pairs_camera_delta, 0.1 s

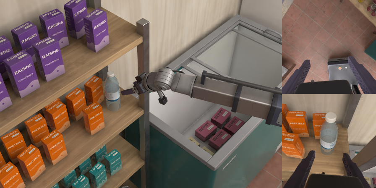R -43 -23 1467, -52 11 85, 69 -53 49, 58. L -84 528 1039, 2 70 72, -2 -72 70, 80. Camera 2328, -2 -70 -72

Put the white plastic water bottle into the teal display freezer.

R: position x=-13 y=-8 z=+2 rotation rx=+0.9 ry=-0.9 rz=+0.7 | L: position x=+0 y=+0 z=+0
